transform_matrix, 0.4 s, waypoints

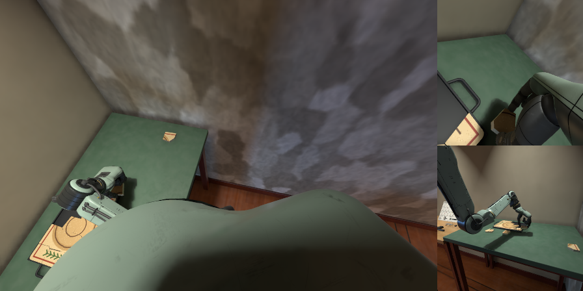R 565 120 70, -6 4 -100, 79 -61 -7, 28, tips 20 23 149, 20 88 150, 8 54 76, -14 52 68. Base. Camera 84 -43 849, 41 -33 -85, -62 -78 0
matrix: 0.611 0.789 -0.061 0.565 0.791 -0.610 0.043 0.120 -0.003 -0.074 -0.997 0.070; gripper: 0.028; thumb: 0.020 0.023 0.149; index: 0.020 0.088 0.150; middle: 0.008 0.054 0.076; ring: -0.014 0.052 0.068
base: 0.000 0.000 0.000

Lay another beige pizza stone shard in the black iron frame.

matrix: 0.701 0.707 -0.093 0.597 0.713 -0.694 0.099 0.256 0.005 -0.135 -0.991 0.066; gripper: 0.013; thumb: 0.020 0.033 0.147; index: 0.021 0.078 0.149
